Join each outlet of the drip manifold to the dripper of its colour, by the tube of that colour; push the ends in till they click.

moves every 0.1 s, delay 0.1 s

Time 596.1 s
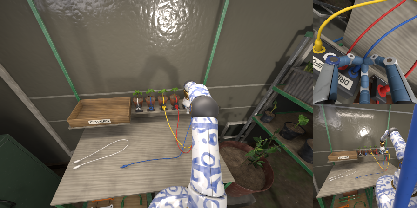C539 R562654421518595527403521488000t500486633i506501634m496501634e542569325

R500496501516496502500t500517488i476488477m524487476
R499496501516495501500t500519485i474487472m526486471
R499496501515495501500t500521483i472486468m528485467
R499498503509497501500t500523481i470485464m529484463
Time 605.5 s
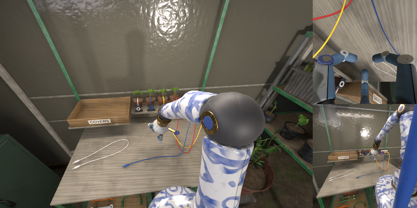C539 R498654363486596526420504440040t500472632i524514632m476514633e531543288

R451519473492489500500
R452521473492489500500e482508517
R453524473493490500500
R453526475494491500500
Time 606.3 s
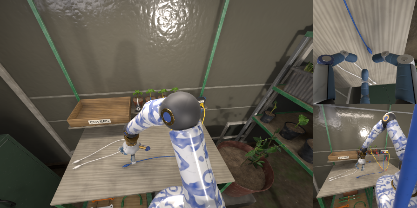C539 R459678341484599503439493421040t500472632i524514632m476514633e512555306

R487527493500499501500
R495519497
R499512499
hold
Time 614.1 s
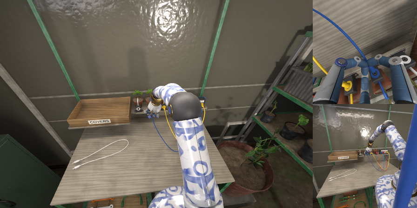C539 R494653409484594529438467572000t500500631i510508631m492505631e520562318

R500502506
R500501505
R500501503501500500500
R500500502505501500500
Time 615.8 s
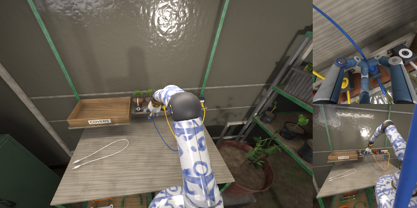C539 R493654415483589543440456567000t500500632i510507631m492504631e520561317

R501499512
R501499512m526486471
R500498512
R499498509
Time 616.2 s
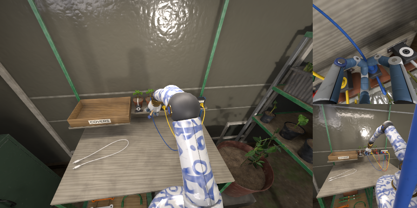C539 R493653417483589543440456567000t500499632i510507631m492503631e520562319

R498499509
R498501509
R499503509
R501503509
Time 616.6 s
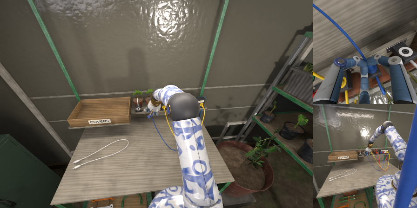C539 R493653418483588544440456567000t500498631i510506631m492503631e520563319

R502502510
R503501510
R502501510
R500501509
R500500505
R501500501
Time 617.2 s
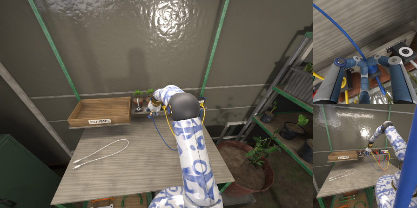C539 R493653417483588544440456567000t500499632i510506631m492503631e520562319

R501500498
R501499495
R501499496
Rt500520481i476484475m524486474
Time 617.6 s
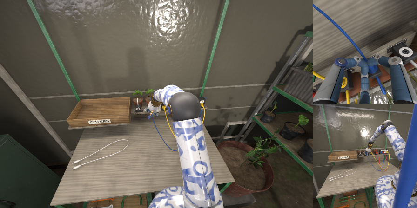C539 R493653415483588544440455567000t500500632i509507631m492504631e520561316

Rt500521479i475483471m527485470
hold
hold
R500500499t500520480i475483472m527485471
R500500500t500510488i483487482m519490481
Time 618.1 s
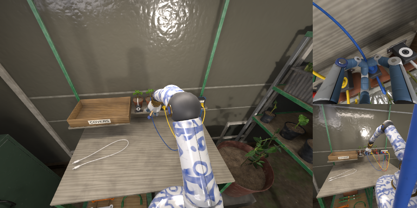C539 R493653415483588544440456567000t500501632i509507631m491504632e520561317

R500499500t500490497i500498495m501500495
R500499499t500475501i514506501m486509501
R501499495t500473503i516509502m483512502
R502498490t500473504i516509503
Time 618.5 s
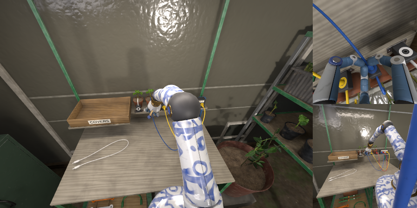C539 R493653415483589543440456567025t500480632i518511631m482510631e520561316

R502496489t500490501i507504501m493505501
R501494487t500499499i502501500m498501500
R502489484i499499500
R501485482
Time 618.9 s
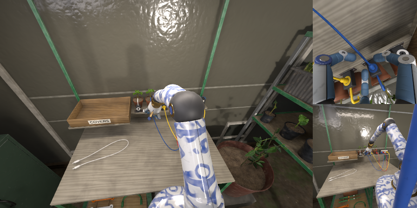C539 R494650409483588544440455567042t500471633i525515633m475514632e521557312

R498485479499497500500t500501500i499499500
R493488475498493499500
R485492471498485498500
R477496468498477498500
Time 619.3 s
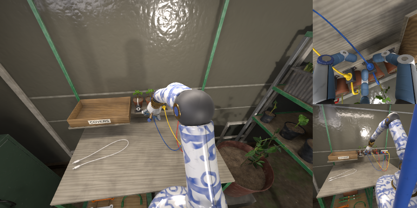C539 R490645399479589540432457560041t500472633i524514633m475514632e523551304

R473500470497472497500
R471503472497469497500e503500501
R471506475497468497500
R471507477498468496500
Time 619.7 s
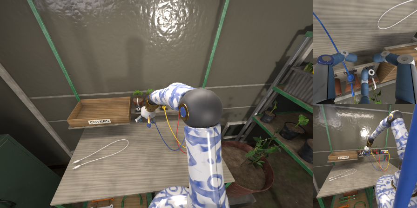C539 R477646386469592525411463525041t500472633i524514633m475514632e525550303

R472507480499468496500
R472508480499468496500
R472509481499468496500
R473509482500468496500
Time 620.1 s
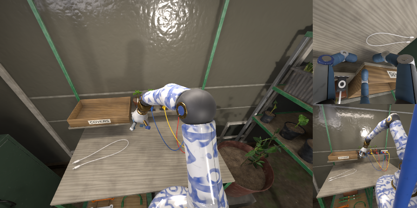C539 R465650376467594509407469480041t500472633i524514633m475514632e524554309

R472509483500467497500
R473510483501468497500
R472511483502468497500
R472511484502468497500
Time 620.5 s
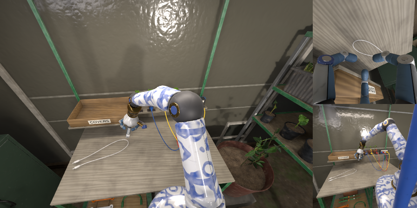C539 R453654368471596495426474437041t500472633i524514633m475514632e519560315

R472512484503467497500
R472512485503468498500
R472513484503468498500
R471515484504468499500
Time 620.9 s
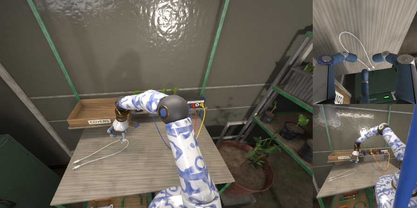C539 R441660361480597487465480408041t500472633i524514633m475514632e511568321

R470516485504469500500
R470517485504469499500
R469520485504469500500
R468522485504469501500
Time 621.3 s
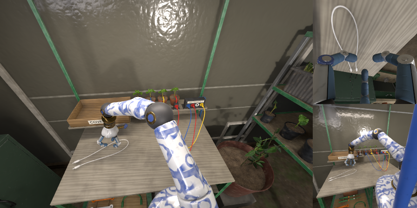C539 R428668355488598485511486402041t500472633i524514633m475514632e500578324

R467526487503470501500
R469530490503474501500
R475531494503482501500
R481528498502490501500
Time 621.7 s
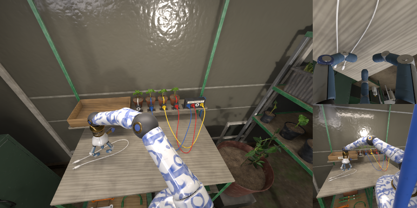C539 R415680350493599485548490413041t500472633i524514633m475514632e488592324

R489522502
R495516504
R499508503
hold
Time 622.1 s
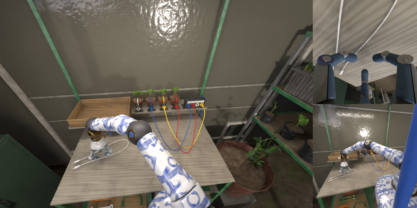C539 R412688351493599485551491414041t500472633i524514633m475514632e484599324

hold
hold
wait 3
B500502500
B500503500
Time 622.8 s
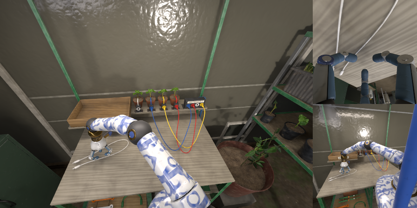C539 R412688352493599486550491414041t500472633i524514633m475514632e484599324

B500504500
B500504500
B500505500
B500506500
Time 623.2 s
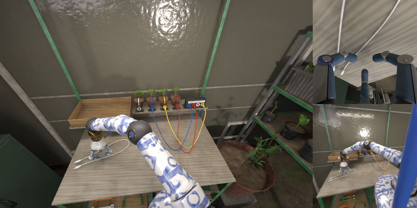C539 R412688352493599486550491414041t500472633i524514633m475514632e484599324

B500508500
B500508500
B500509500
B500509500
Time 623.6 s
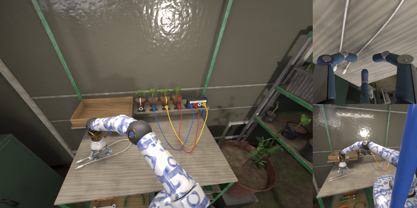C539 R412688352493599486550491414041t500472633i524514633m475514632e484599324

B500509500
B500510500
B500510500
B500511500
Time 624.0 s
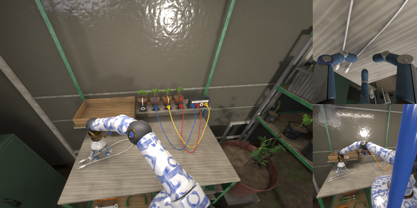C539 R412688352493599486550491414041t500472633i524514633m475514632e484599324

B500511500
B500511500
B500510500
B500510500
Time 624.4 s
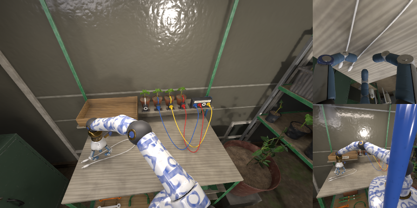C539 R412688352493599486550491414041t500472633i524514633m475514632e484599324

B500510500
B500510500
B500509500
B500508500
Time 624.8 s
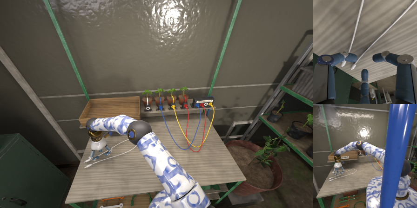C539 R412688352493599486550491414041t500472633i524514633m475514632e484599324

B500508500
B500507500
B500506500
B500505500
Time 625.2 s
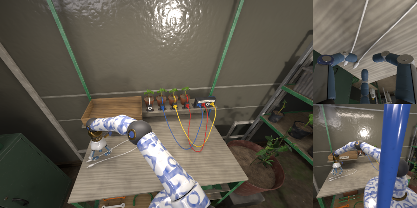C539 R412688352493599486550491414041t500472633i524514633m475514632e484599324

B500504500
B500503500
B500502500
B500502500
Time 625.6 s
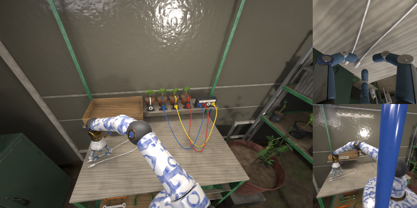C539 R412688352493599486550491414041t500472633i524514633m475514632e484599324

hold
hold
hold
hold
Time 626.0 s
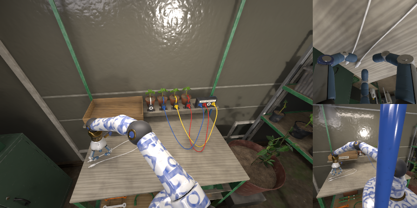C539 R412688352493599486550491414041t500472633i524514633m475514632e484599324

hold
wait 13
R498495498
R494490495
R486490489
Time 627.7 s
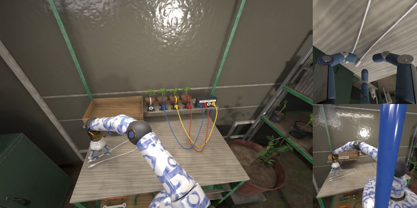C539 R411686351493599486550491414041t500472633i524514633m475514632e483598323

R480493483500501500500
R477499481
R479504483500501501500
R486508488
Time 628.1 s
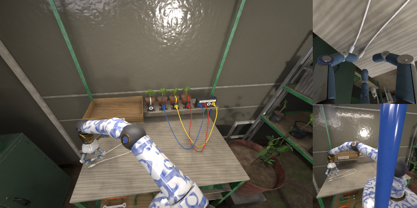C539 R402685343493599486549491413041t500472633i524514633m475514632e477601319

R493508494
R497505498
hold
hold
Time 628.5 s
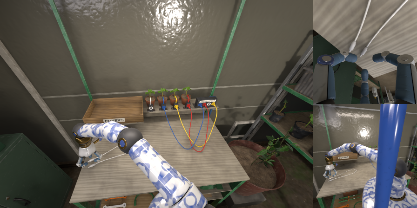C539 R399687342492599486549491413041t500472633i524514633m475514632e475603318

hold
R505513500500501500500t500505500i496498500m504498500
R510526499
R509528500500501500500i496498500m504498500
R506525500t500503500i496498500m504498500
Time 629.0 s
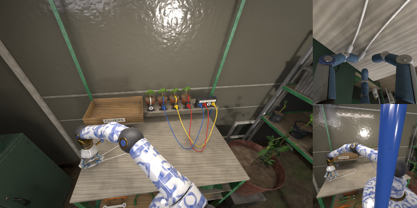C539 R402695341492599486548491413033t500476633i521512633m478513632e477605320

R503518500t500503500i496498500m504498500
R502510500t500503500i496497500m504498500
R501505500t500503500i496497500m504498500
R500503500t500503500i496497500m504498500
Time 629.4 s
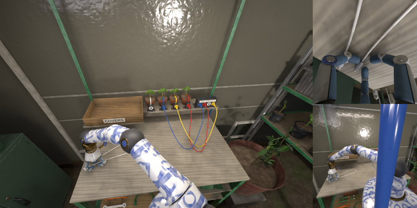C539 R403701342492599486548491413024t500480633i517510633m482510632e476607321

R500502500t500504500i495498500m504498500
R500502500i495498500m504497500
Rt500504500i496498500m504497500
R500502499t500504500i496497500m504497500
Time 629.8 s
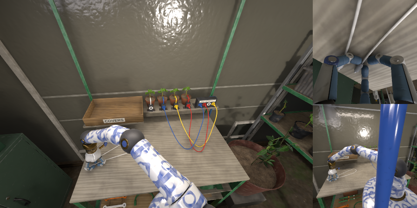C539 R403702342492599486548492413014t500484632i512507633m487508633e476607321

Rt500499500i496497500m499500500
Ri496497500
Ri496498500m499500499
Ri496498500
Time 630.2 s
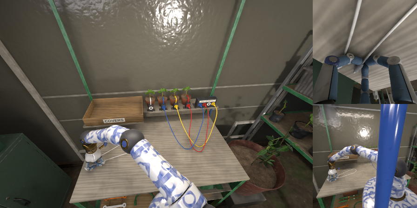C539 R403702342492599486548492413011t500484632i508504632m487508633e476607321

Ri496498500
Rt500499501i496498500
Ri496497500
Ri496497500
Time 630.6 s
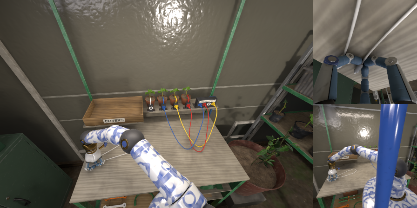C539 R403702342492599486548491413009t500484632i504503633m487508632e476607321

Rt500503499i496497496m504497497
Rt500511494i487492487m514492489
Rt500517489i480488477m521488481
Rt500518488i478487475m521488481
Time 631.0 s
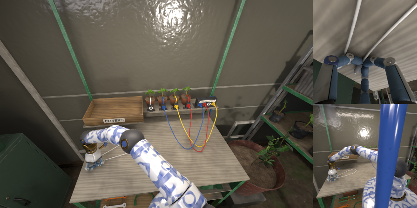C539 R403702342492599486548491413003t500486631i503502632m491506630e476608320

R500498500
R500494500t500514491i481489481m516490486
R500490500t500511494i484491486m512492490
R501486500t500508496i488493490m508494493
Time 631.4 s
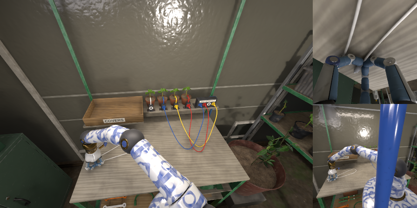C539 R403701342492599486548491413001t500487631i503502632m492505631e477606320

R501481500
R500476500m509494493
R499471500
R500470499
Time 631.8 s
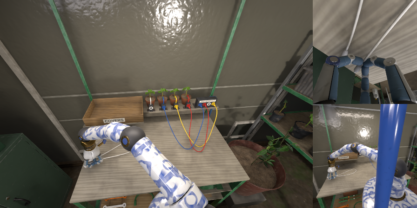C539 R403692342492599486548492413002t500487631i503502632m492505631e478600320

R501480499
R501493500
hold
R500500500
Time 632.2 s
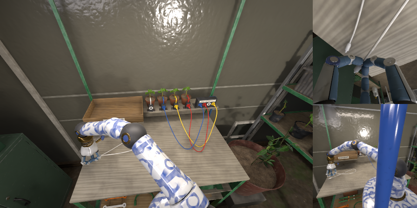C539 R403685342492599486548491413002t500487631i503502632m492505631e479597319

R500498500t500510494i486491488m510493491
R502490500i485491487m511493490
R505480501t500511494
R513471504500501500500m512492490
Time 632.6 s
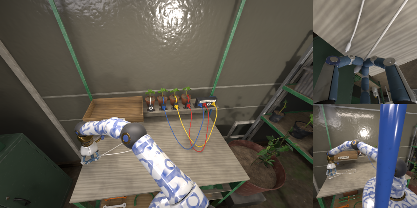C539 R404682341492599486548491413002t500487632i503502632m492505631e481594319

R523465507
R535465509500504501500t500512492i483489484m513491488
R545467512500508501500t500514490i481488481m516490485
R552470514501511501500t500516488i478486477m519488482
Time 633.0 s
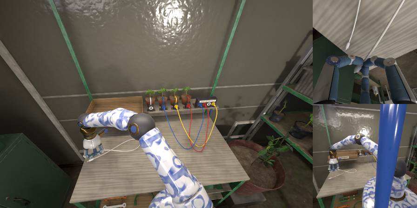C539 R416668345490599487544493410001t500487632i503502633m492506631e495578320

R553475515501513501500t500518486i476485473m521487478
R555479515501516501500t500520484i474484469m523486475
R556482515501517501500t500522482i472483465m525485471
R557484516502518501500
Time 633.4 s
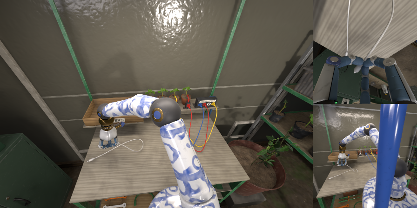C539 R439657351485599492524496403000t500488632i503502632m493505631e514562316

R556487516502518501500t500522482
R555488515502519501500
R555489515502519500500
R555491515502520500500
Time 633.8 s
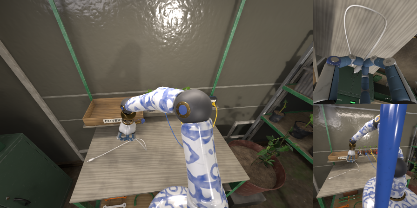C539 R463651358482598501496500400000t500488632i503502632m493505632e528552306

R555492516503520500500
R555492516503520500500
R554493516503521500500
R554494516503521499500
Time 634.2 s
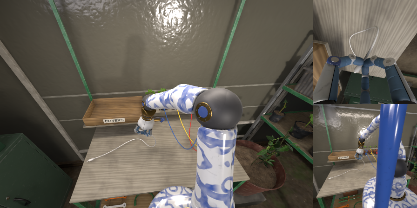C539 R488648365482598510466504406000t500488632i503502632m493505632e536546297

R555495516504521499500
R555496516504521499500t500521483i473484468m524485473
R553496516503521498500t500518487i476485474m520487479
R553497517503521498500t500519485i474484471m522486476
